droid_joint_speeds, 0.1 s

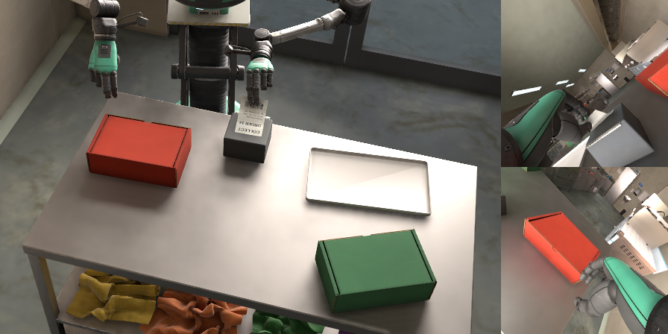R joints 97 66 -74 109 68 -75 44, 565 -262 128, 0 1 -100, 100 0 0, 34, tips 15 23 124, 23 72 126, 6 72 125, -10 40 66, -22 39 60. L joints 85 59 -90 126 -14 -64 87, 596 139 120, 78 3 -62, -62 15 -77, 0, tips 15 -39 123, 24 -51 125, 6 -50 125, -10 -41 57, -22 -41 51. Torso joints 203. Base. Camera 2115 25 1474, -68 5 -73, 2 100 5

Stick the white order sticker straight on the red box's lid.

[0.00, 0.00, 0.00, 0.00, 0.00, 0.00, 0.00, 0.65, 0.000, 0.000, 0.000, 0.000, 0.000, 0.000, 0.000, 0.000, 0.000, 0.000, 0.000, 0.000, 0.000, 0.000, 0.000, 0.27, -0.01, 0.08, 0.03, 0.38, -0.01, -0.19, 0.99, 0.000, 0.000, 0.000, 0.000, 0.000, 0.000, 0.000, 0.000, 0.000, 0.009, -0.013, -0.006, 0.000, 0.000, 0.000, 0.000, 0.000, 0.000, 0.00]
